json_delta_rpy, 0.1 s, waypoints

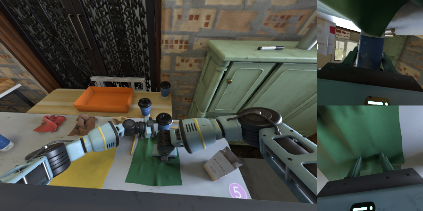R 368 -12 13, 1 0 -100, -2 -100 0, 50. L 526 -10 80, 24 -93 -26, 97 26 -1, 65. Base. Head 3 45. Camera 161 4 629, 71 4 -71, 5 -100 0

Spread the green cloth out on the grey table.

{"right": {"position": {"x": -5.7, "y": -1.4, "z": -7.9}, "rotation": {"roll": -0.3, "pitch": 0.7, "yaw": 0.1}}, "left": {"position": {"x": 2.4, "y": -0.1, "z": 0.0}, "rotation": {"roll": 0.6, "pitch": -1.0, "yaw": -13.0}, "grip": 0.53}, "base": {"forward": -0.3, "left": 0.0, "turn_left": 0.0}, "head": {"pan": 0.3, "tilt": 0.0}}
